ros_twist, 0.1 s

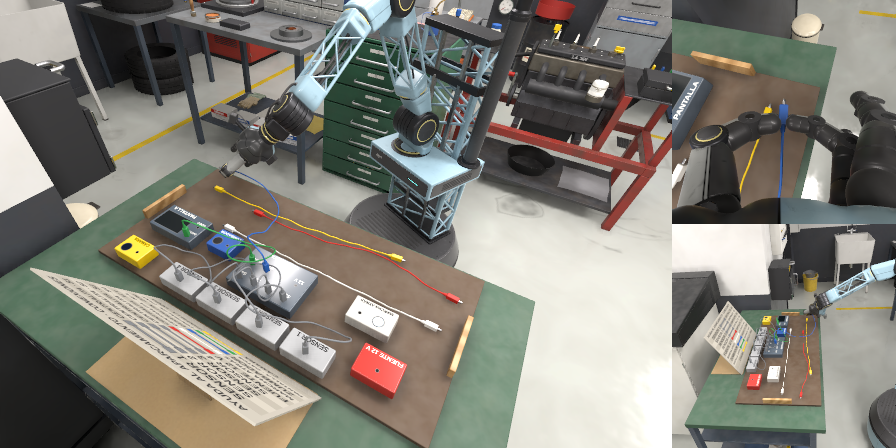R 815 -13 72, 53 -48 -70, -74 -66 -12, 5, tips 0 -16 157, 30 94 176, 0 12 160, -30 95 176. Base. Camera 1082 889 704, -44 -58 -68, -83 56 5

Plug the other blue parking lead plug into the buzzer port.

twist: {linear: {x: 0.042, y: 0.080, z: 0.209}, angular: {x: 0.56, y: -0.12, z: -0.21}}
gripper: {position: 0.000}
thumb: {thumb_x: 0.000, thumb_y: 0.000, thumb_z: 0.000}
index: {index_x: 0.000, index_y: 0.000, index_z: 0.000}
middle: {middle_x: 0.000, middle_y: 0.000, middle_z: 0.000}
ring: {ring_x: 0.000, ring_y: 0.000, ring_z: 0.000}
cmd_vel: {linear: {x: 0.000, y: 0.000}, angular: {z: 0.00}}
